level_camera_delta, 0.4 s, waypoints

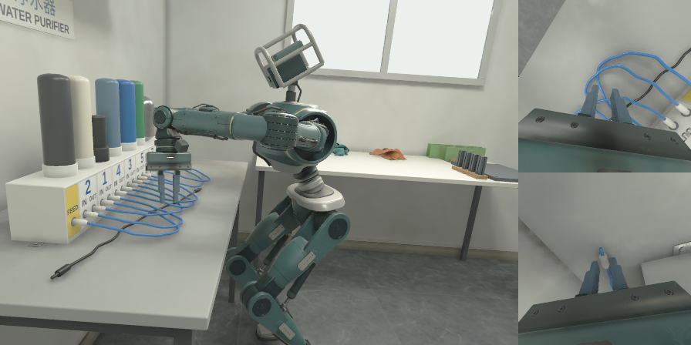R -574 334 1565, -18 96 -21, 97 13 -21, 20. L -217 288 847, 7 97 -23, -92 -2 -40, 23. Base. Camera 363, 2 23 97, 100 -7 0

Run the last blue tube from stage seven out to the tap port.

R498513496500499500500 L500500500 B500500500
